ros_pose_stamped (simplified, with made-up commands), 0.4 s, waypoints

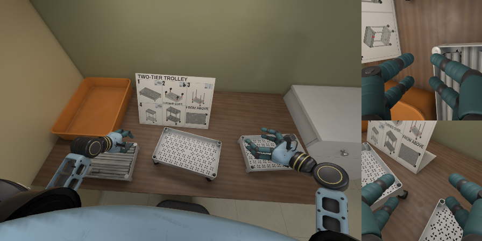R 414 -253 241, 68 56 -47, 66 -75 7, 70, tips 19 -43 131, 19 43 131, -19 43 131, -19 -43 131. L 387 305 129, 54 -17 -82, -83 5 -56, 20, tips 19 19 131, 19 -18 131, -19 -18 131, -19 18 131. Base. Head 8 56. Camera 121 10 749, 55 8 -83, 14 -99 0
right_pose: {position: {x: 0.4137, y: -0.2534, z: 0.2409}, orientation: {x: -0.795, y: -0.321, z: -0.491, w: 0.151}}
right_gripper: {position: 0.0699}
right_thumb: {thumb_x: 0.0190, thumb_y: -0.0429, thumb_z: 0.1307}
right_index: {index_x: 0.0186, index_y: 0.0431, index_z: 0.1312}
right_middle: {middle_x: -0.0186, middle_y: 0.0426, middle_z: 0.1312}
right_ring: {ring_x: -0.0186, ring_y: -0.0426, ring_z: 0.1312}
left_pose: {position: {x: 0.3867, y: 0.3047, z: 0.1294}, orientation: {x: -0.638, y: 0.710, z: -0.258, w: 0.151}}
left_gripper: {position: 0.0203}
left_thumb: {thumb_x: 0.0185, thumb_y: 0.0185, thumb_z: 0.1309}
left_index: {index_x: 0.0186, index_y: -0.0180, index_z: 0.1310}
left_middle: {middle_x: -0.0186, middle_y: -0.0185, middle_z: 0.1311}
left_ring: {ring_x: -0.0186, ring_y: 0.0184, ring_z: 0.1308}
base: {forward: 0.0000, left: 0.0000, turn_left: 0.000}
head: {pan: 0.140, tilt: 0.977}

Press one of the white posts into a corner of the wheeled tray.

right_pose: {position: {x: 0.4174, y: -0.2601, z: 0.2441}, orientation: {x: -0.826, y: -0.262, z: -0.478, w: 0.148}}
right_gripper: {position: 0.0698}
right_thumb: {thumb_x: 0.0190, thumb_y: -0.0432, thumb_z: 0.1307}
right_index: {index_x: 0.0186, index_y: 0.0432, index_z: 0.1307}
right_middle: {middle_x: -0.0186, middle_y: 0.0427, middle_z: 0.1310}
right_ring: {ring_x: -0.0186, ring_y: -0.0429, ring_z: 0.1312}
left_pose: {position: {x: 0.3095, y: 0.3852, z: 0.1369}, orientation: {x: -0.718, y: 0.693, z: -0.057, w: 0.033}}
left_gripper: {position: 0.0204}
left_thumb: {thumb_x: 0.0185, thumb_y: 0.0187, thumb_z: 0.1309}
left_index: {index_x: 0.0186, index_y: -0.0180, index_z: 0.1309}
left_ring: {ring_x: -0.0186, ring_y: 0.0185, ring_z: 0.1307}
